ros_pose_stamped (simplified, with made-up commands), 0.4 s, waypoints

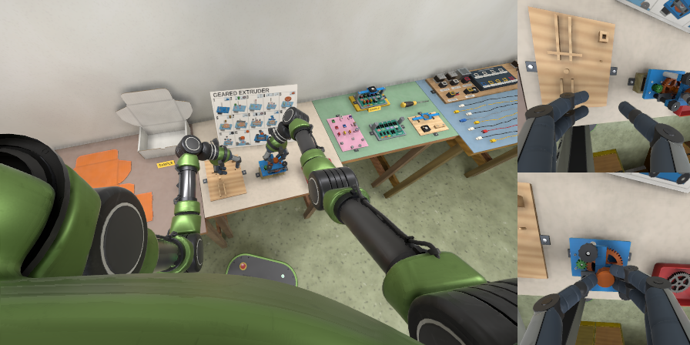R 589 51 120, -4 -3 -100, 59 -81 0, 17, tips 0 -17 144, 12 17 146, -12 18 146. L 492 231 137, 11 -22 -97, 43 -87 24, 42, tips 0 30 146, 12 -29 147, -12 -29 146. Base. Head 13 63. Camera 96 15 961, 44 10 -89, 22 -98 0
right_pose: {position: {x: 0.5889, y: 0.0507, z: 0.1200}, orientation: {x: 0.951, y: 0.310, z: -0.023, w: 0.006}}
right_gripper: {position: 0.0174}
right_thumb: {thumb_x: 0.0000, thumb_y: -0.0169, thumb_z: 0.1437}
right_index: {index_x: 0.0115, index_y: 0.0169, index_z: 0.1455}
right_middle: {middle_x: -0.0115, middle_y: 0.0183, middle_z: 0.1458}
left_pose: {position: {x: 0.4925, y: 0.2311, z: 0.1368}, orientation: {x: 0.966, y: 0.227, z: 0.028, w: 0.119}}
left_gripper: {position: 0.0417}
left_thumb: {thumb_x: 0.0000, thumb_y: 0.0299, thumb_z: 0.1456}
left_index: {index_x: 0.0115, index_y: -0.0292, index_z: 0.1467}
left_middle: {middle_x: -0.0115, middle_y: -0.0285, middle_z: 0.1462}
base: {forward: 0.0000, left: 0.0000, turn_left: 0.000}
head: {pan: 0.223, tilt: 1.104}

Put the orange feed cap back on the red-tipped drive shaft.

right_pose: {position: {x: 0.5878, y: 0.0508, z: 0.1180}, orientation: {x: 0.950, y: 0.310, z: -0.023, w: 0.004}}
right_gripper: {position: 0.0263}
right_thumb: {thumb_x: 0.0000, thumb_y: -0.0208, thumb_z: 0.1438}
right_index: {index_x: 0.0115, index_y: 0.0207, index_z: 0.1455}
right_middle: {middle_x: -0.0115, middle_y: 0.0226, middle_z: 0.1458}
left_pose: {position: {x: 0.4918, y: 0.2313, z: 0.1368}, orientation: {x: 0.967, y: 0.224, z: 0.026, w: 0.121}}
left_gripper: {position: 0.0412}
left_thumb: {thumb_x: 0.0000, thumb_y: 0.0293, thumb_z: 0.1456}
left_index: {index_x: 0.0115, index_y: -0.0293, index_z: 0.1466}
left_middle: {middle_x: -0.0115, middle_y: -0.0288, middle_z: 0.1461}
base: {forward: -0.0002, left: 0.0001, turn_left: 0.001}
head: {pan: 0.221, tilt: 1.101}
